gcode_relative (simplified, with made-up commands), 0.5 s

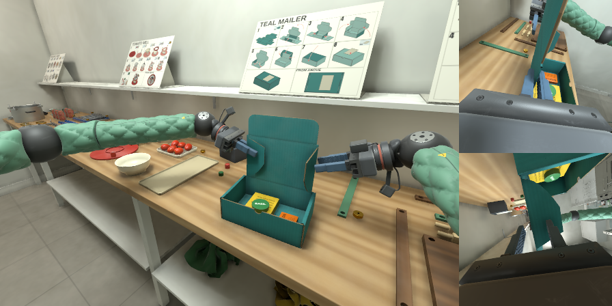R 918 -313 976, 2 94 -35, -100 2 0, 43. L 928 -112 973, -2 -94 -34, -100 3 0, 8. Base. Camera 354 -344 1229, 80 46 -39, 48 -88 -3

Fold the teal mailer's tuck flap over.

T1 G91 G1 X54.9 Y-6.1 Z68.3 A-22.6 B0.2 C0.0 S61.5
T2 G91 G1 X0.0 Y0.1 Z-3.1 A0.0 B0.0 C0.0 S4.4
M100 (base) 0.1 0.0 0.0
